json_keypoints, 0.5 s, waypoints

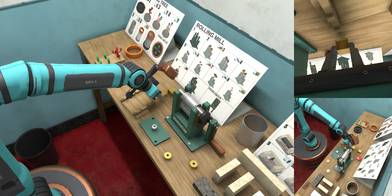R 719 -36 57, 58 -7 -81, 11 99 0, 29. Camera 226 -553 800, 43 53 -73, 77 -64 0
{"arm": {"points": [649.3, -27.5, 154.1, 716.4, -59.9, 57.0, 721.9, -11.3, 56.9]}}

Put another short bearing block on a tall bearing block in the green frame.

{"arm": {"points": [615.2, -108.3, 316.5, 684.0, -128.0, 219.6, 686.8, -108.2, 219.7]}}
